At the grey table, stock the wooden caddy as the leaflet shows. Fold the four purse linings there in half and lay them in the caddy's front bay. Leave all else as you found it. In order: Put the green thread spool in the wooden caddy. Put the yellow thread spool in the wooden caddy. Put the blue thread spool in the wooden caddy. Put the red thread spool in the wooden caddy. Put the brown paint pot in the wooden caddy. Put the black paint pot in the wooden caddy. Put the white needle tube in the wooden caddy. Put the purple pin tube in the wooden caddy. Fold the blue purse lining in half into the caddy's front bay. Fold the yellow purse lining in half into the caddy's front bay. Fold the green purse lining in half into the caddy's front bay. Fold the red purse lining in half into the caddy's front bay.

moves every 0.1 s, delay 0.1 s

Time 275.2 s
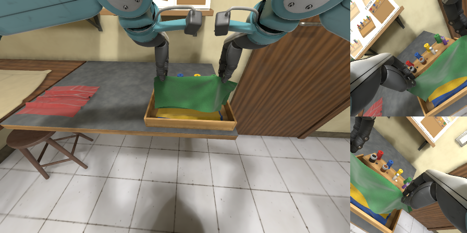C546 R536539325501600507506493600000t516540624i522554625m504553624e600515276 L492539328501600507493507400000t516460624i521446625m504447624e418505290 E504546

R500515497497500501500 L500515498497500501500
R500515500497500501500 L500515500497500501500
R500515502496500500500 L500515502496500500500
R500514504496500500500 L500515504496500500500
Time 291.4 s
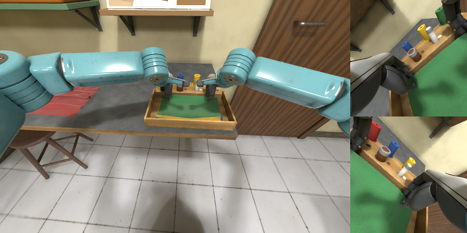C546 R538576353500599510506490599015t515532625i521562625m504561625e597536281 L494576355501599510494510401014t515468624i521438625m504439625e423526297 E504546

L500500500
Rt500501500i500499500 Lt500499500
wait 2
R500496499499500500500 L500496500499500501500
R500491499 L500491500498500501500
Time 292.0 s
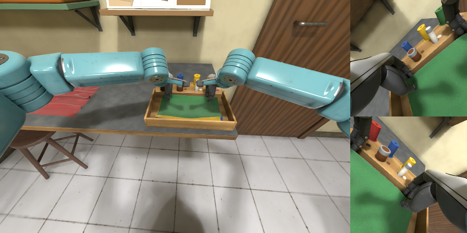C546 R538576353500600510506490599016t515531624i521563625m504562625e597536281 L494576355501599510494510401016t515469624i521437625m504437626e423527297 E504546

R500485499498500500500 L500485500498500500500
R500481498497500500500 L500482499497500500500
R499478494497500500500 L500479496497500501500e502485498
R500476488497500500500 L500476491497500501500
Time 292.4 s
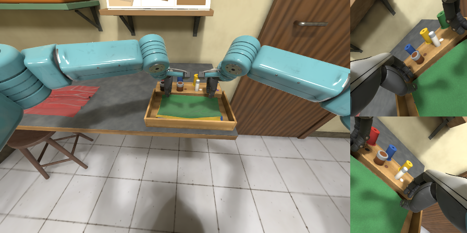C546 R538570352500600506506494600016t515531624i521563625m504562625e596533281 L494570354500600506494506400016t515469624i521437625m504437626e424524297 E504546

R500473481497500500500 L498473483497500500500
R501472476496500500500 L497472478496500500500
R500475477496500500500 L497475477496500500500
R500481481497500500500 L498481481
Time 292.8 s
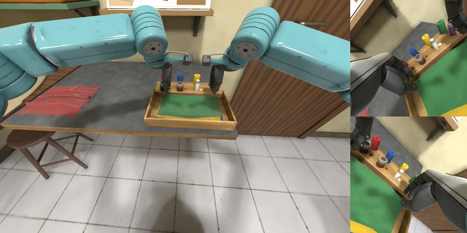C546 R538560345500600503506497600016t515531624i521563625m504562625e597528280 L493560348500600503494503400016t515469624i521437625m504437626e423517295 E504546

R500489489e503491497 L499490489498500500500
R501496496 L499496496
hold
hold
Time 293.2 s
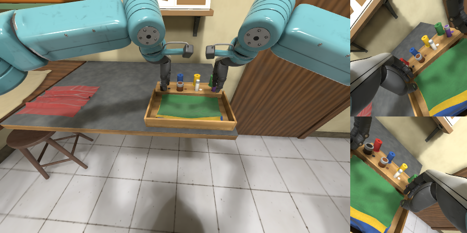C546 R538554340500600500506500600016t515531624i521563625m504562625e599524279 L492554343500600500493500400016t515469624i521437625m504437626e421514294 E504546

hold
B500502500
B500507500
R499500500 B500515500
B500523501
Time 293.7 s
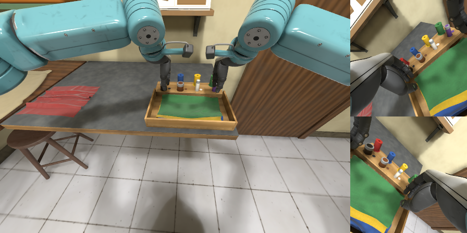C546 R538555340500600500506500600016t515531624i521563625m504562625e598524279 L492554343500600500493500400016t515469624i521437625m504437626e421514294 E504546

B501530501
B501537500
B500544500
B500549501
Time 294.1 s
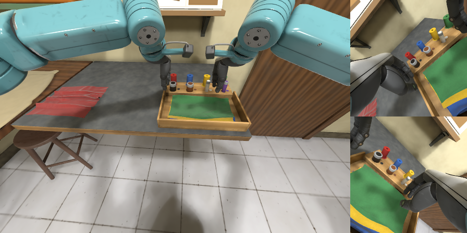C546 R538555340500600500506500600016t515531624i521563625m504562625e598524279 L492554343500600500493499400016t515469624i521437625m504437626e421514294 E504546

B500554501
B500559501
B500563501
B501566501
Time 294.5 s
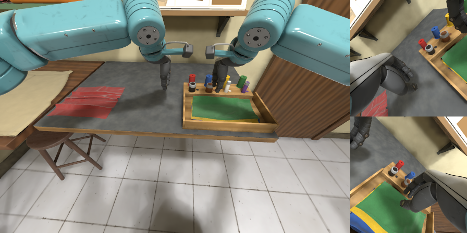C546 R538555340500600500506500600016t515531624i521563625m504562625e598524279 L492554343500600499493499400016t515469624i521437625m504437626e421514294 E504546

B501569501
B500570501
L500500500 B500571501
B500570501
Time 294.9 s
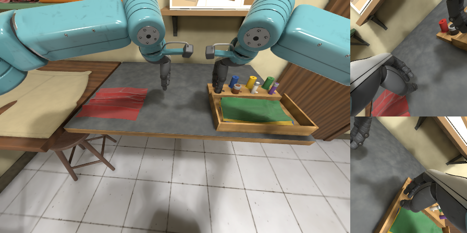C546 R538555340500600500506500600016t515531624i521563625m504562625e599524279 L492554343500600499493499400016t515469624i521437625m504437626e421514294 E504546

B501569501
B501567501
B500564501
B500561501
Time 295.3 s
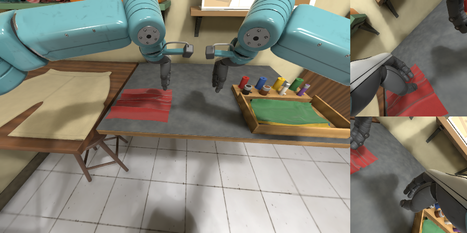C546 R538554340500600500506500600016t515531624i521563625m504562625e595524280 L492554343500600500493500400016t515469624i521437625m504437626e418514295 E504546

B500557501
B500552501
B500546501
B500539501
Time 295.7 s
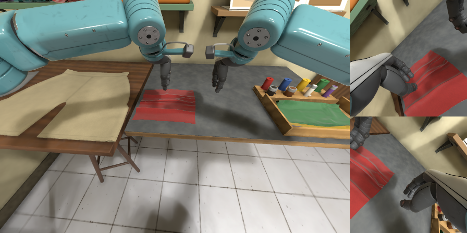C546 R538554340500600500506500600016t515531624i521563625m504562625e599524279 L493554343500600499493499400016t515469624i521437625m504437626e422514294 E504546

B500532500
B501526500
B501519500
B500511500
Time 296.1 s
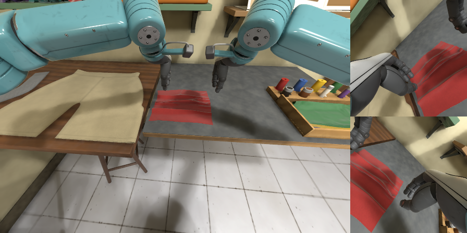C546 R538554340500600500506500600016t515531624i521563625m504562625e599524279 L492554343500600500493500400016t515469624i521437625m504437626e422514294 E504546

hold
hold
hold
hold
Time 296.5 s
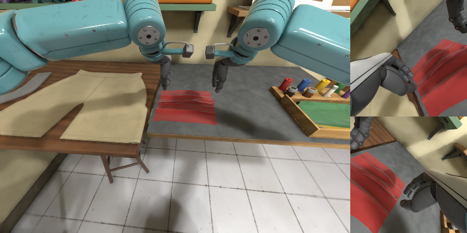C546 R538554340500600500506500600016t515531624i521563625m504562625e598524279 L492554343500600500493500400016t515469624i521437625m504437626e421514294 E504546

hold
hold
R499509504t500496500i500504500m500505500 L499508504t500504500i500496500m500496500
R497518507500501500500t500493500i500507500m500508500 L497518508501501500500t500508500i500493500m500493500
R496527511m500506500 L495527512t500507500
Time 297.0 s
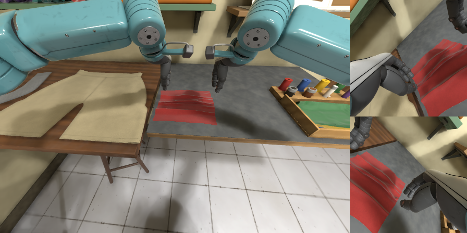C546 R538555340500600500506500600017t515531624i521563625m504563625e598525279 L492555343500600500493500400017t515469624i521437625m504437626e422515294 E504546

R496530513501501500500t500496500m500503500 L495530513501501500500
R496533513 L495532514
R496533513 L495534514
R498530510 L496531510e499514502
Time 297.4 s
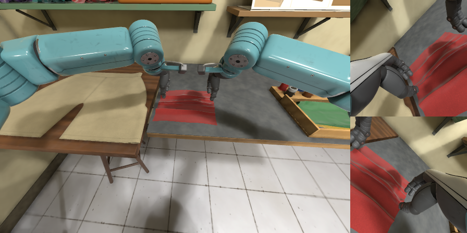C546 R536568345500600500508500600030t515524624i521569625m504570625e596531281 L490567349500600501492501400031t515476624i521431625m504431626e420522296 E504546

R499525506e498509501 L498525506e500510501
R499517503 L500517503e501507501
R499512501 L500512501
R500509500 L500508500
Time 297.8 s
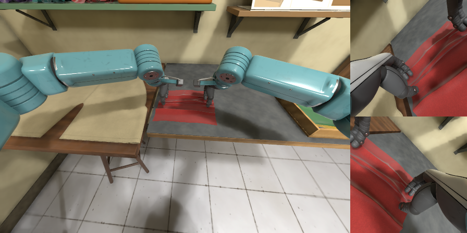C546 R536578348500600501508499600031t515524624i521569625m504570625e595536282 L489578352500600501492501400031t515476624i521430625m504431626e420527296 E504546

R501506500 L500506500
R500503500 L500504500
hold
R500502500 L500502500
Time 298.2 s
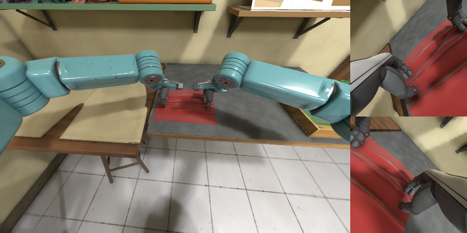C546 R536581348500600501508499600031t515524624i521569625m504570625e595537282 L489581352500600501492501400031t515476624i521430625m504431626e420529297 E504546

hold
Lm500499500
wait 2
Lt501497500i500506501m500507501
Rt501499500 Lt501489501
Li500506500m500508500
Li500507499m500509498
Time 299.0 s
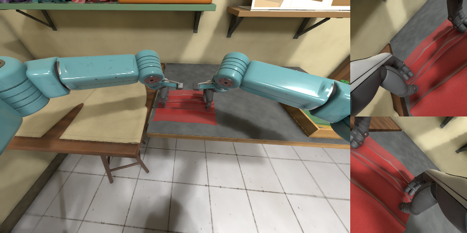C546 R536581348500600501508499600031t515524624i521569625m504570625e595537282 L489580352500600501492501400021t516470625i521435626m504433627e420529297 E504546

Li500506499
R500502500
Rt501499501
hold
hold
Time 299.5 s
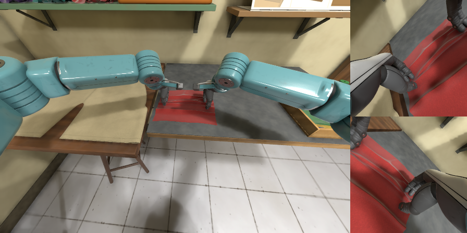C546 R536581349500600501508499600030t515524624i521569625m504570625e595537282 L490581352500600501492501400009t516466625i521442625m504441625e420529297 E504546

hold
Rt501501500i500494501m500492500
Rt502512500m500493501
Rt502513500i500494501m500493501
Ri500493500m500494500
